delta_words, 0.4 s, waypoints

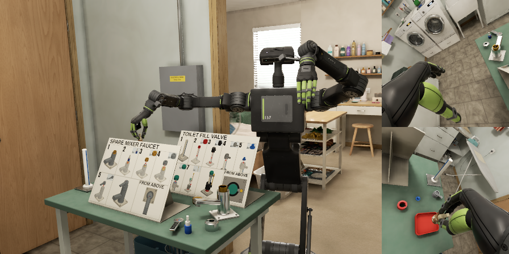R -281 348 1864, 1 100 0, -94 1 -33, 8, tips 15 35 124, 24 58 125, 6 59 125, -10 42 56, -22 41 51. L 434 151 1433, 0 100 0, 35 0 94, 96, tips 15 12 123, 21 -106 124, 4 -106 125, -13 -107 122, -28 -104 102. Base. Camera 572, -1 16 99, 100 5 0

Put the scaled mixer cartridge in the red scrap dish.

R left 35 down 108 away 17 cw 6 close 8t501510496i499495498m500494498r500499501l500500500 L left 1 away 1 tipaway 0 B500500500
